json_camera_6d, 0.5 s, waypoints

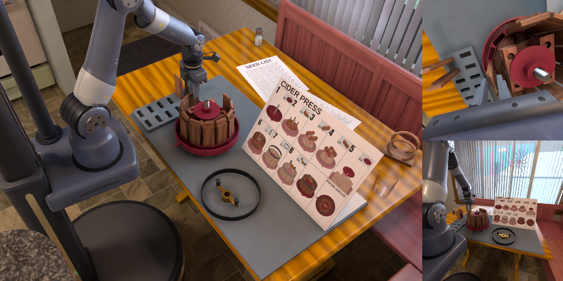R -63 -178 1461, 0 69 73, 55 61 -57, 22. Base. Camera 1862, 0 -68 -73
{"arm": {"position": [-0.063, -0.178, 1.461], "rotation": [0.832, -0.402, 0.382, 0.555, 0.607, -0.569], "gripper": 0.022}, "base": [0.000, 0.000, 0.000]}

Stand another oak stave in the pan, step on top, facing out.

{"arm": {"position": [-0.063, -0.187, 1.450], "rotation": [0.851, -0.389, 0.354, 0.525, 0.622, -0.580], "gripper": 0.022}, "base": [0.000, 0.000, 0.000]}
